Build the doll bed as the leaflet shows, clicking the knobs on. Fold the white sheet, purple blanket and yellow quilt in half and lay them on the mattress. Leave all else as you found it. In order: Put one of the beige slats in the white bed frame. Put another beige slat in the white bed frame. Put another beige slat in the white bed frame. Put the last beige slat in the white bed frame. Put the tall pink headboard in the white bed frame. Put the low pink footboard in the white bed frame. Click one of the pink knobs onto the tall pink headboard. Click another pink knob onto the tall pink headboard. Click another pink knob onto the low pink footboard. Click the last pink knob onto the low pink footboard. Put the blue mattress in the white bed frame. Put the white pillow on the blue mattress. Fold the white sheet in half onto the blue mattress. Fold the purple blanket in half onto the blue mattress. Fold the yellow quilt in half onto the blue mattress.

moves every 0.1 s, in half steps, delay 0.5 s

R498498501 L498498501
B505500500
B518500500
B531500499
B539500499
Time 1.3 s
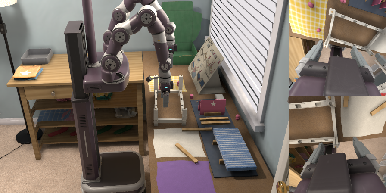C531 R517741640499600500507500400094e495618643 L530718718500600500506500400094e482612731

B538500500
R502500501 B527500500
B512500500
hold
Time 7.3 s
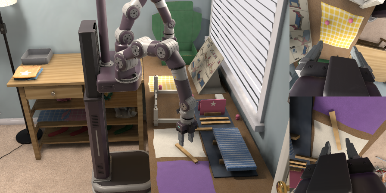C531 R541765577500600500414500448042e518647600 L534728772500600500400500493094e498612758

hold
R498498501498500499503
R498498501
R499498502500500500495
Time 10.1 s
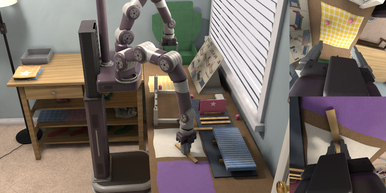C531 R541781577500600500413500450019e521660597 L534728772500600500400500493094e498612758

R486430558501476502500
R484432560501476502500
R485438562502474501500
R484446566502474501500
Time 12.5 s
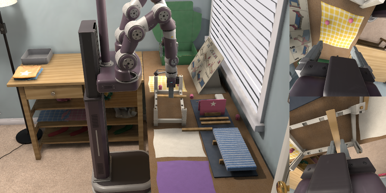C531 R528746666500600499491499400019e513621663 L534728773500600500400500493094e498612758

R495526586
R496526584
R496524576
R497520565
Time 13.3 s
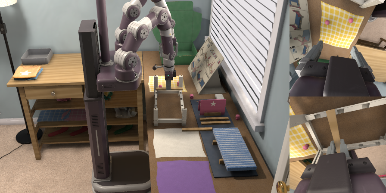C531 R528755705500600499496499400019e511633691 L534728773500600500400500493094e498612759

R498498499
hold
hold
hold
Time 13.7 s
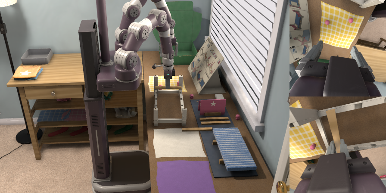C531 R528759716500600499496499400019e510637697 L534728773500600500400500493094e498612759

R499500496
R500500494
hold
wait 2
R499502498
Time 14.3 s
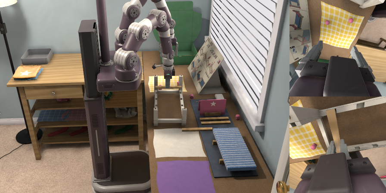C531 R528759716500600500496500400019e510638697 L534728773500600500400500493094e499612759

R497508497
R497516497
R499520498
R499522498502502499500
R499518498
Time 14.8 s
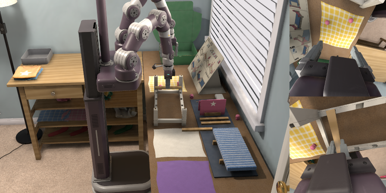C531 R528759716500600500496500400019e510638697 L534728773500600500400500493094e499612759

R497512497
R497508497
hold
hold
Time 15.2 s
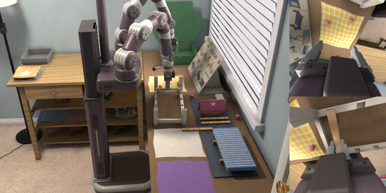C531 R528763716500600499496499400019e511641698 L534728773500600500400500493094e499612759

R499498498
hold
hold
hold
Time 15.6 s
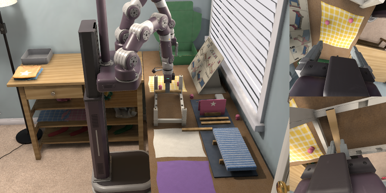C531 R528766715500600500495501400019e512643699 L534728773500600500400500493094e498612759

R501500498
R501504498499500502500
R501506498
R500506500
R500506500
R499506498
R497506497
R499498498500500500500
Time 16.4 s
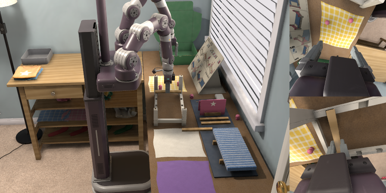C531 R528767715500600500495500400019e512644699 L534728773500600500400500493094e499612759

hold
hold
hold
hold
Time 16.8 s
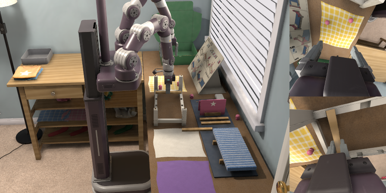C531 R529768716500600500495500400019e513645699 L534728773500600500400500493094e498612759

hold
hold
R497500497
hold
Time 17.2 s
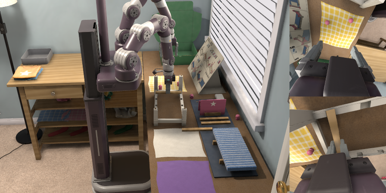C531 R529768716500600500495500400019e513645699 L534728773500600500400500493094e499612759

R497502497
R499504498
hold
R497502495
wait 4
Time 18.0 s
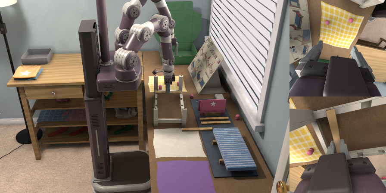C531 R529769716500600501495501400019e513646700 L534728773500600500400500493094e499612759

R499502498
hold
R499504498
R499504498
R499504498
R499502498
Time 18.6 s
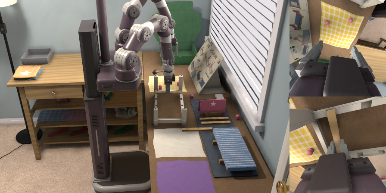C531 R529769716500600501495501400019e513646700 L534728773500600500400500493094e499612759

R499502498
R499504498
R499504498
hold
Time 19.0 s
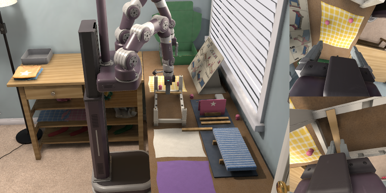C531 R529770716500600500495500400019e513647700 L534728773500600500400500493094e499612759

hold
hold
hold
hold
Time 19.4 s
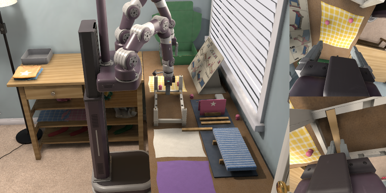C531 R529771716500600500495500400019e513647700 L534728773500600500400500493094e498612759

hold
R499500498
R499502498
R498504499
R499498498
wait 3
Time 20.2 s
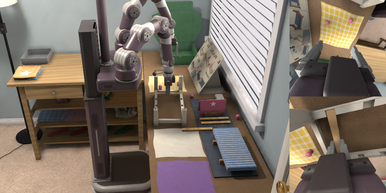C531 R529771716500600500495500400019e514648700 L534728773500600500400500493094e498612759

hold
hold
R496498499500500500523
hold
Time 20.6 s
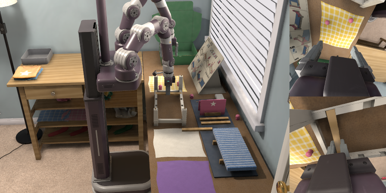C531 R529771716500600500495500400019e514648700 L534728773500600500400500493094e499612759

hold
hold
hold
hold
R499488498
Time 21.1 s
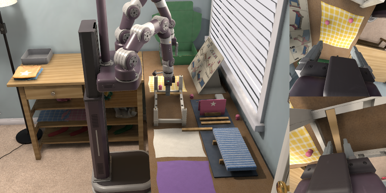C531 R528771716500600500495500400042e513648700 L534728773500600500400500493094e498612759

R499476496
R498462491
R497452487500500500503
R494452476
R492454462498500499504
R490458454498502499500
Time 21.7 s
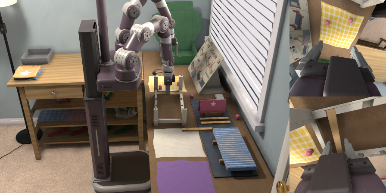C531 R528769716500600500495500400042e513647700 L534728773500600500400500493094e499612759

R487462447500502500503
R486462444
R487462447498502501500
R488468451
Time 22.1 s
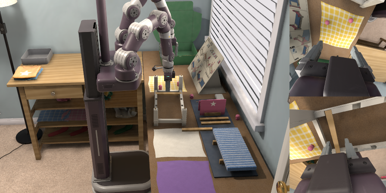C531 R528760712500600501495501400049e511638696 L534728773500600499400500493094e499612759

R491472458498500499503
R492478469
R495488482
hold
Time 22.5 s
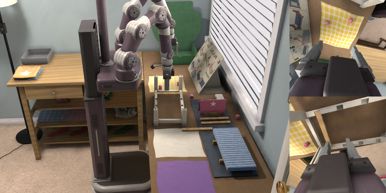C531 R525751701500600501494501400052e509629688 L534728773500600499400500493094e499612759

R499498498500502500500
hold
hold
R506498485
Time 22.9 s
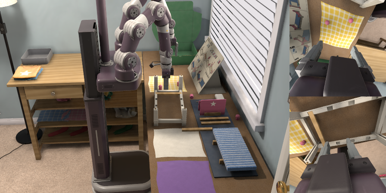C531 R523746693500600500494500400055e507623681 L534728773500600500400500493094e499612759

R515496469
R526496449
R534498435
R539498424
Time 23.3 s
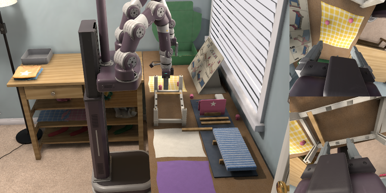C531 R523746693500600500493500400055e507622680 L534728773500600500400500493094e499612759

R540496420498500499500
R540496420
R540496420
R541496418
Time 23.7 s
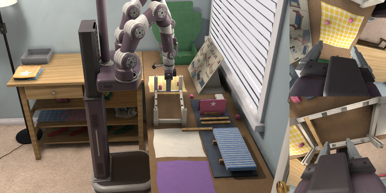C531 R528745685500600500493500400055e509622676 L534728773500600500400500493094e499612759

R543498416
R543498418
R542498420
R542502422497500497500
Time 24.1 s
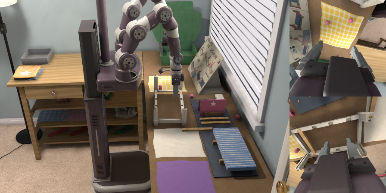C531 R537745668500600501493501400055e515622664 L534728773500600500400500493094e499612759

R543510425
R549518426497502495500
R550526431498502491503
R545534440498502491500
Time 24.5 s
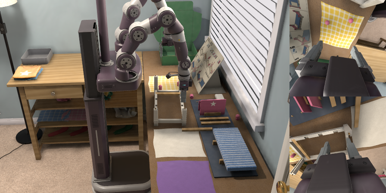C531 R546745651500600501493501400055e519623651 L534728773500600500400500493094e498612759

R536542450498502493487
R523550467497502495500
R511552484497502495484
R504542495499500498500
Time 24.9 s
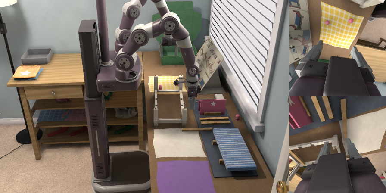C531 R556748635502600500493501400055e523628641 L534728773500600500400500493094e498612759

R500526500
R498512501
hold
hold
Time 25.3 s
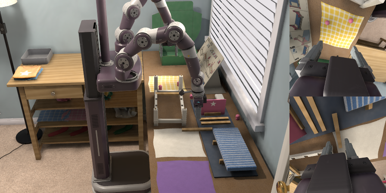C531 R564758625506600500491500400042e529637634 L534728772500600500400500493094e498612759

hold
hold
hold
hold
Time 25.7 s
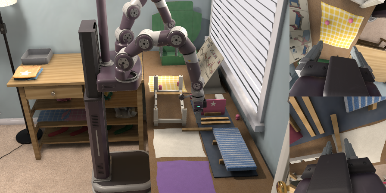C531 R564763625506600499491500400042e532643633 L534728773500600500400500493094e498612759

hold
R499508502500500500503
R499520502500502500497
R502534501
R502544501
R501544502
R499540502501502498497
R499528502
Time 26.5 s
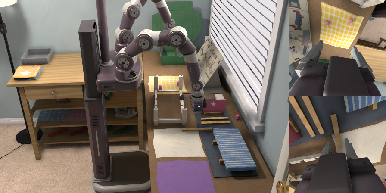C531 R564764625506600499491500400045e532643633 L534728773500600500400500493094e498612759

R500516500
hold
R498500499
hold
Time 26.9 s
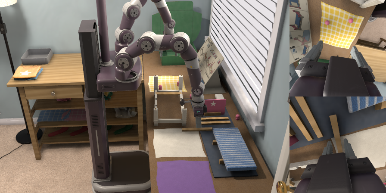C531 R565773625506600499491500400039e536651633 L534728773500600500400500493094e498612759

hold
hold
R500502500
R500508500
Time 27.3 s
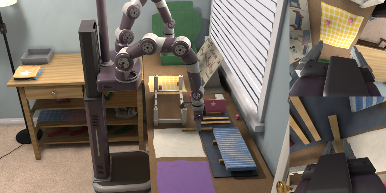C531 R565777626507600500490500401036e537655632 L534728773500600500400500493094e498612759

R500510500
R498508499498498501500
R498504499
R498500499500500500500
hold
